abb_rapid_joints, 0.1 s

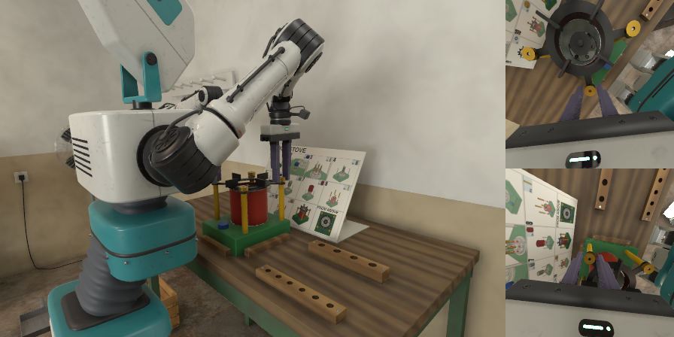R joints 132 10 -125 84 -44 74 143, 468 -46 196, 0 0 -100, -100 -3 0, 35. L joints 103 34 -77 122 111 -101 -138, 320 106 195, 0 0 -100, -76 -65 0, 34. Torso joints 320. Base. Camera -178 -694 398, 62 76 -18, 77 -64 -3
T_ROB_R: MoveAbsJ [131.9,9.7,-125.0,84.3,-44.4,74.5,143.1], vmax, fine, tool0;
T_ROB_R: g_MoveTo 34.7;
T_ROB_L: MoveAbsJ [102.8,34.2,-76.6,122.3,110.5,-101.3,-137.9], vmax, fine, tool0;
T_ROB_L: g_MoveTo 34.2;
Set_torso [319.5];
Set_base [0.0,0.0,0.0];

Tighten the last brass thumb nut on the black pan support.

T_ROB_R: MoveAbsJ [128.6,11.7,-120.1,84.2,-49.2,77.3,120.1], vmax, fine, tool0;
T_ROB_L: MoveAbsJ [105.7,34.8,-79.6,122.3,111.6,-98.9,-113.3], vmax, fine, tool0;
Set_base [-0.1,0.0,0.0];
